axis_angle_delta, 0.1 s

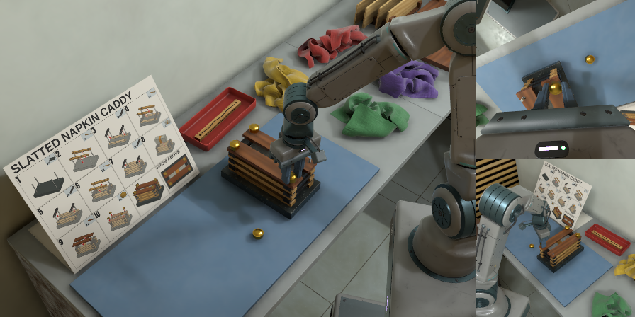R 431 -78 142, 1 1 -100, 69 72 1, 24. Base. Camera 350 760 1091, 17 -66 -73, -97 -24 0

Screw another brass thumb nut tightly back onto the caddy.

position: 0.0 0.0 -0.1; rotation: 0.01 0.01 -1.00 28.6; gripper: 0.0
base: 0.0 0.0 0.0
